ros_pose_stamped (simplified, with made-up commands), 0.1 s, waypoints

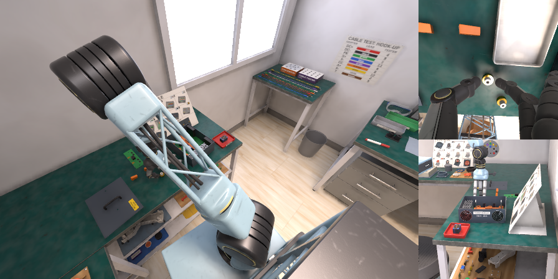R 595 110 37, 1 -6 -100, 22 -97 6, 30, tips 0 -28 176, 30 123 159, 0 25 178, -30 123 159. Camera 7 160 862, 57 -38 -73, -55 -84 0
pose: {position: {x: 0.5945, y: 0.1102, z: 0.0370}, orientation: {x: 0.993, y: 0.111, z: 0.004, w: 0.028}}
gripper: {position: 0.0303}
thumb: {thumb_x: 0.0000, thumb_y: -0.0282, thumb_z: 0.1757}
index: {index_x: 0.0303, index_y: 0.1228, index_z: 0.1588}
middle: {middle_x: 0.0000, middle_y: 0.0254, middle_z: 0.1778}
ring: {ring_x: -0.0303, ring_y: 0.1227, ring_z: 0.1588}

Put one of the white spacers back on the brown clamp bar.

pose: {position: {x: 0.5944, y: 0.1101, z: 0.0367}, orientation: {x: 0.993, y: 0.112, z: 0.005, w: 0.028}}
gripper: {position: 0.0261}
thumb: {thumb_x: 0.0000, thumb_y: -0.0243, thumb_z: 0.1767}
index: {index_x: 0.0303, index_y: 0.1246, index_z: 0.1567}
middle: {middle_x: 0.0000, middle_y: 0.0224, middle_z: 0.1788}
ring: {ring_x: -0.0303, ring_y: 0.1260, ring_z: 0.1564}
